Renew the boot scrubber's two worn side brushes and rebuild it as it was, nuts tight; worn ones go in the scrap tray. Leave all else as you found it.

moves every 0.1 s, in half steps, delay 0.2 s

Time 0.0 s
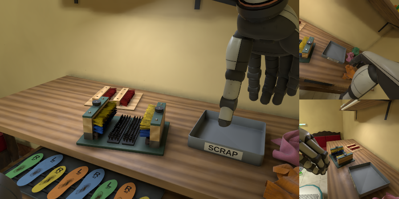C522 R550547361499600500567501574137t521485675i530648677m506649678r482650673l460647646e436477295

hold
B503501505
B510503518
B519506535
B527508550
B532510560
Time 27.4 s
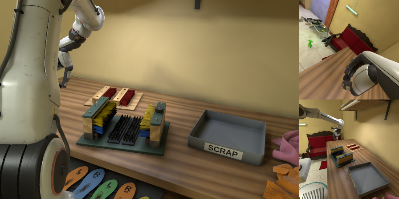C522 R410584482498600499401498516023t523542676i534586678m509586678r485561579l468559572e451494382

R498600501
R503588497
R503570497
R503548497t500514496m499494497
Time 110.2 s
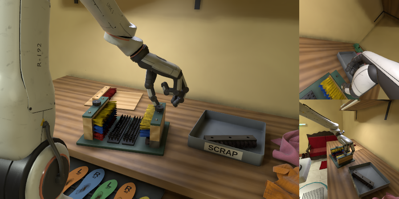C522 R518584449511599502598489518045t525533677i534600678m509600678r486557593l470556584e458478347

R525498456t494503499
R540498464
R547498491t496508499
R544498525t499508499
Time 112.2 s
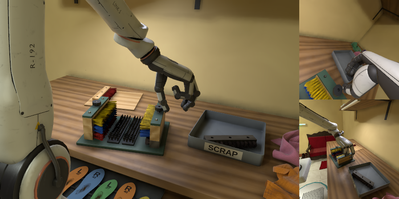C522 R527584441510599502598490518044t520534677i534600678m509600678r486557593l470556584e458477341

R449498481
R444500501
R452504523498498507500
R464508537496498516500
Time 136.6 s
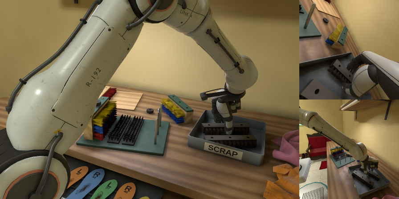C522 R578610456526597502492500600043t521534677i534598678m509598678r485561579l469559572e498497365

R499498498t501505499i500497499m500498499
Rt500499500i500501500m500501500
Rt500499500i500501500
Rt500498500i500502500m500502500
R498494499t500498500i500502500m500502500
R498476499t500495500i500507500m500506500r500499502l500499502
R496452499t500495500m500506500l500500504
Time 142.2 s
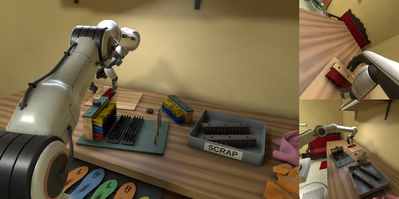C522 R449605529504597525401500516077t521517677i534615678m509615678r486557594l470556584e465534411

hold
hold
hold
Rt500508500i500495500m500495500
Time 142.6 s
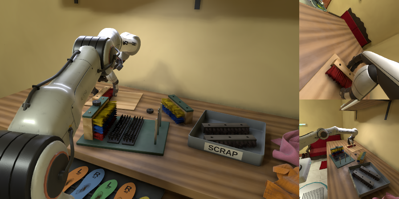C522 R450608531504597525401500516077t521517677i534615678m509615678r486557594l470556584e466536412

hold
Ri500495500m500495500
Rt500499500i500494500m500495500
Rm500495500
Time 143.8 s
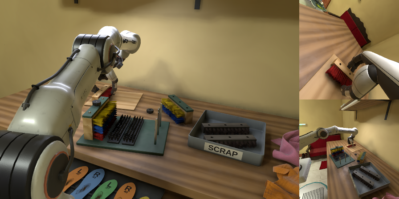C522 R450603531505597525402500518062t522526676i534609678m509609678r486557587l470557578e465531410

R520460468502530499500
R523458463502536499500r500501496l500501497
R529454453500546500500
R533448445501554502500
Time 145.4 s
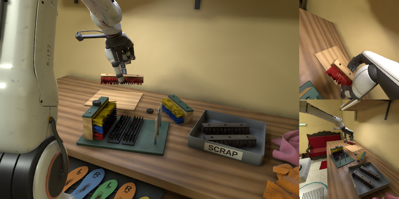C522 R476575492524597500502500600062t522526676i534609678m509609678r485560580l469560573e456481359

R546498442497564497500
R550496439499568498500
R549498437497568497500
R550498439495568497500
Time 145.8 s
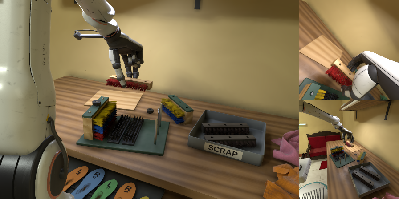C522 R485575479521597489546500589062t522526676i534609678m509609678r485560580l469560573e455480355

R550498439495568497500
R551496436497568497500
R551498436498568499500
R551498436496568499500
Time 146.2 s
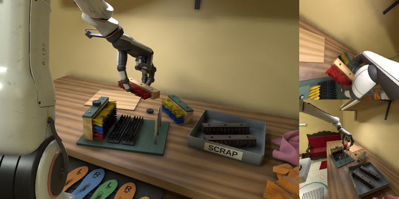C522 R495575465513597480584500555062t522526676i534609678m509609678r485560580l469560573e456481357

R551500436494568500500
R549500437496566499500t500518497
R540508450496554499500
R526518466496536499500
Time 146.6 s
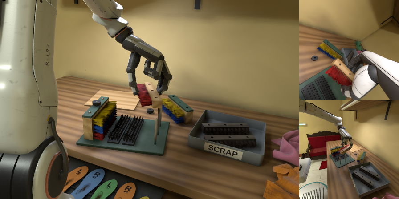C522 R504575453503597476599501513062t522526676i534609678m509609678r485560580l469560573e458482360

R514518482496518499500
R506508492
hold
hold
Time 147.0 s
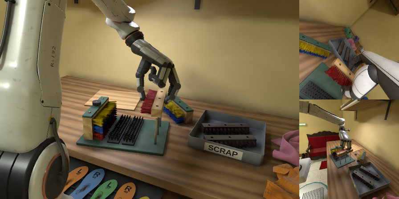C522 R509578445495597476599501483062t521526676i534609678m509609678r485560580l469560573e460483364

hold
hold
R499498498
R498500499498500501500
R498502501
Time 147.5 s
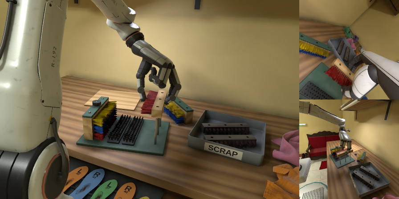C522 R509578445496597475599500484062t521526676i534609678m509609678r485560580l469560573e460484364

R500502500
R499502498
R499502498
R501504498
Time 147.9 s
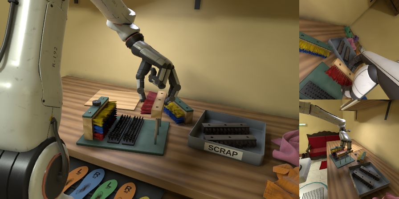C522 R509579445495596474599500484062t521526676i534608678m509609678r485560580l469560573e460484365

R501504498
R501504498
R499506498
R499508496
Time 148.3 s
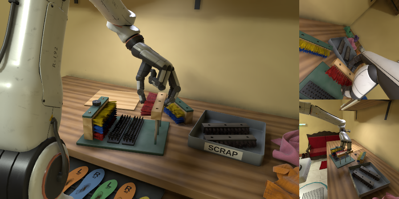C522 R509581445495596474599500484062t521526676i534608678m509609678r485560580l469560573e461484366

R499508496
R501508498
R501510498
R501506498
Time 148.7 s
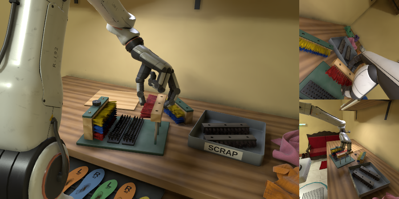C522 R509583445495596474599500484062t521526676i534608678m509609678r485560580l469560573e461485366

R499500498
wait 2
R501500498
R501512498
R499526498
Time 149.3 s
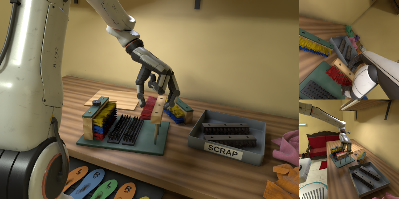C522 R509584445495596474599500484062t521526676i534608678m509609678r485560580l469560573e461485367

R499534498
R499534498
R501534496
R501534498
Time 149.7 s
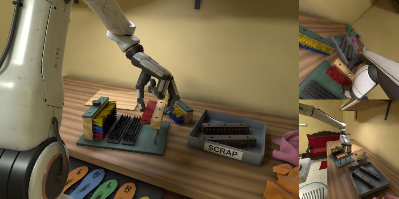C522 R509590445495596474599500484062t521526676i534608678m509609678r485560580l469560573e461486369

R499534498
R499534498
R499534498
R501530498
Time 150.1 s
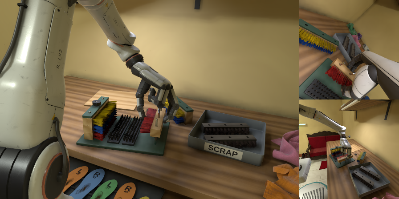C522 R509599445495596474599500484062t521526676i534608678m509609678r485560580l469560573e462488372

R501524498
R499516498
R499506498
hold
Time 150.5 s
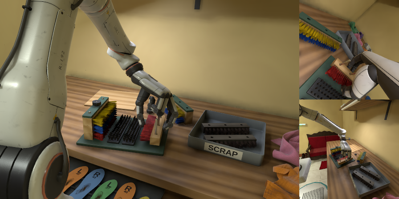C522 R509605445495596474599500484062t521526676i534608678m509609678r485560580l469560573e462489374

hold
R501498498t501509499i500495499m500495499
R503498497t501500500i500499500m500499500
Rt500499500i500501500m500501500
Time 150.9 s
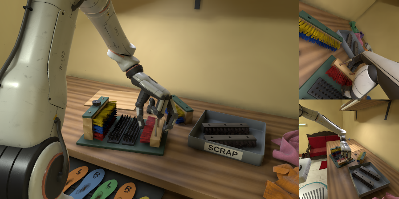C522 R509606445495596474599500483062t521526676i534609678m509609678r485560580l469560573e462489375

Rt500499500i500502500m500502500
Rt500498500i500503500m500503500
R501494498t500497500i500503500m500503500
R501478498t500493500i500504500m500504500r500500504l501497503
R499456498m500502500r500498505l500498504
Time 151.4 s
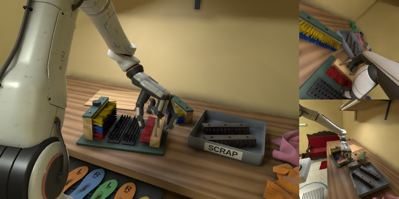C522 R510606445495596474599500484066t521524677i534611678m509611678r485560580l469560573e462489375

R499434498t501496500r500497510l501497508
R499422496t501500500l501499504
R501418496r500500505
R502418499r500500503l501500502
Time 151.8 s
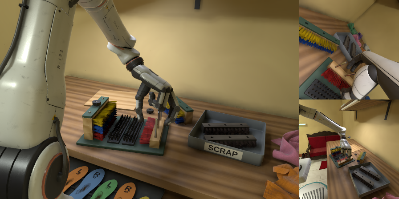C522 R510594445496597474599500484076t521518677i534614678m509614678r486558588l469556579e461486369

R507418511498496501500r500500503
R516426527498490501500r500500503l500500502
R529456552500482500500r500500502l500500503
R539486574500474500500
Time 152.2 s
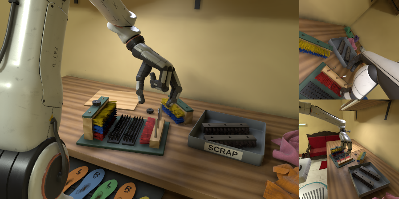C522 R511577447496597474599500486075t521518677i534614678m509614678r486557592l470556582e461484366

R545500587500472500500
R547500587501470498500l501499501
R547500587501470498500
R547500589502470499500
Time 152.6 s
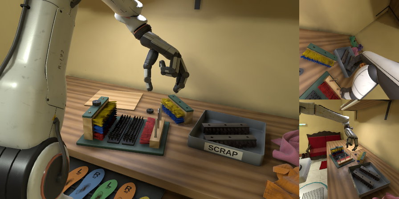C522 R519573464501596473600501504075t521519677i534614678m509614678r486557594l469556584e464490376

R547508589504470499500
R544520583506470498500
R533546561504478499500
R524566541504486499500
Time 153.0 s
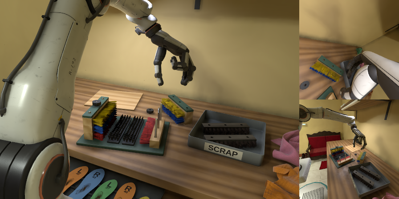C522 R529574483507596473596501527075t521519677i534614678m509614678r486557594l470555585e469500388

R512566522504492499500
R504548505
R501526498
R501508498
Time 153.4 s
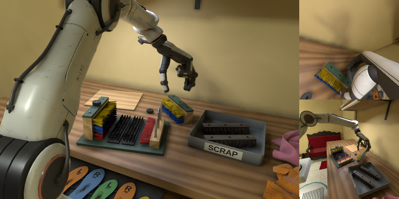C522 R534587491509596474593501536075t521519677i534614678m509614678r486557594l470555585e471505392

hold
hold
hold
hold
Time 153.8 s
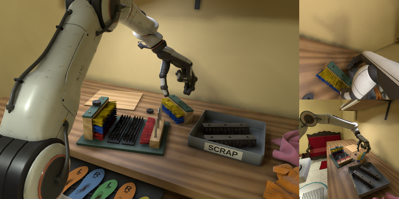C522 R534589491509596475593500536075t521519677i534614678m509614678r486557594l470555585e471505392

R500500500
hold
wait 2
R499518496t500497500i500502500m500503500
R499540496t500495500i500505500m500506500
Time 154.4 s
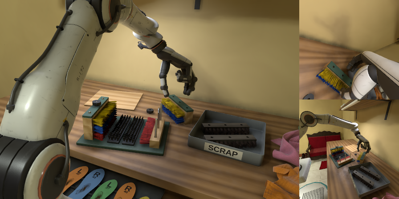C522 R534589491509596475593500536075t521519677i534614678m509614678r486557594l470555585e471505392

R499556498
R501556498502500499500
R501558496
R501552498
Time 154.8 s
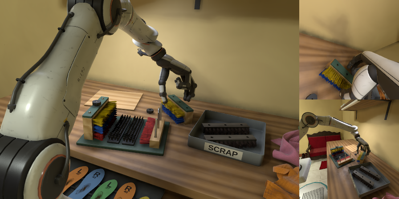C522 R534600491509596475593500536084t521514677i534619678m509620678r486557594l470555585e472507394

R499542498
R499528498
R499510498
R499502498
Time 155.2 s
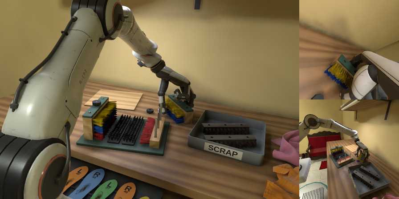C522 R534610491510597476593500536085t521514676i534619678m509620678r486557594l470555585e472510396

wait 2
Rt500506500i500495500m500495500
hold
Rt500506500i500495500m500495500
Rt500504500i500495500m500495500
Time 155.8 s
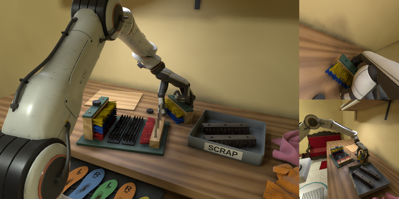C522 R534610491510597476593500536079t521517677i534617678m509617678r486557594l470555585e472510396

Rt500504500i500495500m500495500
Ri500495500m500495500
Rt500503500i500495500m500495500
Rt500504500i499500500m500499500
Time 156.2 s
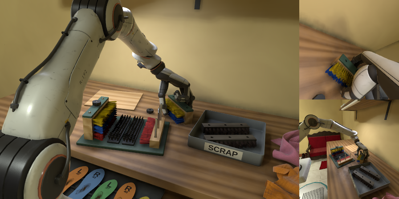C522 R534610491510597476593500536068t521522677i534611678m509611678r486557594l470555585e472510396

Rt500499500i500501500m500501500
Rt500508499i500495499m500496499r500500498l500500499
Rt501517498i499489499m499490498r500500496l501500496
Rt502525496i499486498m499486497r500500496
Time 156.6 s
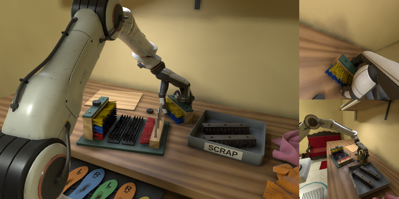C522 R534610491510597476593500536066t521524677i533610678m509610678r486557594l470555585e472510396

R499488498r500500496l501501496
R499472498t502525495i499486498m500486497r500500496l501501496
R501446498m500487497r500501496
R501424496r500501496l500501497
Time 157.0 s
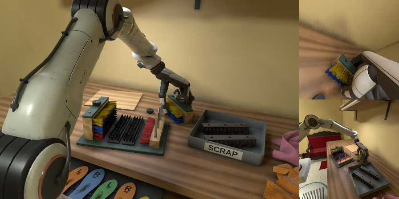C522 R534610491509597476593500536062t522525677i534608678m509608678r486557589l470556580e472509396

R498406494500502500500r500501496l500501497
R495396491
R490400480500506500500r500501496l500501497
R482406464500512500500
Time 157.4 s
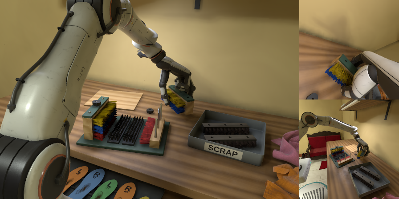C522 R533593490509597476594500535061t522525677i534608678m509608678r486558584l470557576e471504391

R472434441498518501500
R462466421498524501500r499502498l500501499
R456490408498530501500
R452498407498530501500
